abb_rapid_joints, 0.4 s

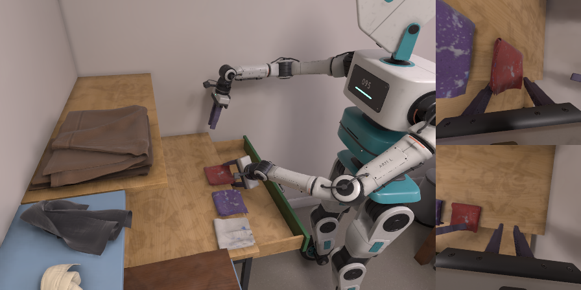R joints 67 44 -63 69 -112 79 12, 624 -345 914, 25 4 -97, 14 -99 0, 29. L joints 43 4 -68 58 -117 27 64, 559 -145 768, 37 -69 -62, 29 -54 79, 85. Torso joints 409. Base. Camera 736 825 1575, -10 -83 -55, -99 10 3
T_ROB_R: MoveAbsJ [67.5,43.6,-63.1,68.7,-112.2,79.5,12.5], vmax, fine, tool0;
T_ROB_R: g_MoveTo 29.0;
T_ROB_L: MoveAbsJ [42.6,4.4,-68.5,57.8,-117.3,27.1,63.7], vmax, fine, tool0;
T_ROB_L: g_MoveTo 84.8;
Set_torso [408.5];
Set_base [0.0,0.0,0.0];

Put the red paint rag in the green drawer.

T_ROB_L: MoveAbsJ [41.8,6.7,-68.2,62.8,-121.6,28.6,68.5], vmax, fine, tool0;
T_ROB_L: g_MoveTo 53.8;
Set_base [0.1,0.0,0.0];
